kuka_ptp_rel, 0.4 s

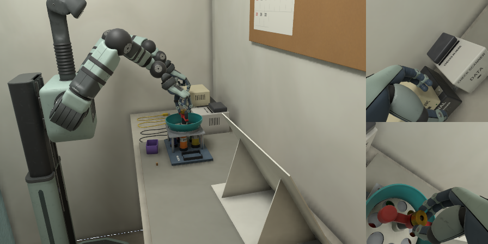R joints 142 -5 56 98 68 -16 29, 499 -28 191, 0 0 -100, 90 -44 0, 18, tips 11 24 104, 20 56 105, 4 53 105, -9 36 47. L joints 147 43 40 107 51 -3 -31, 540 260 197, 1 0 -100, -100 1 -1, 45, tips 12 -10 105, 20 -68 105, 6 -68 105, -9 -34 55. Torso joints 712. Base. Camera 289 -1309 620, 15 93 -35, 98 -18 -5

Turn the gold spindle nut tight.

R: PTP_REL {A1 -0.25, A2 -1.76, A3 -0.15, A4 -1.93, A5 1.84, A6 -1.94, A7 2.23}
R: GRIP(3.2)
R: SET_thumb({thumb_x -0.6, thumb_y -4.5, thumb_z 1.1})
R: SET_index({index_x -0.1, index_y 1.4, index_z 0.5})
R: SET_middle({middle_x 0.9, middle_y 1.3, middle_z 0.3})
L: PTP_REL {A1 0.04, A2 0.12, A3 -0.04, A4 0.04, A5 -0.01, A6 0.01, A7 -0.08}
L: GRIP(45.1)
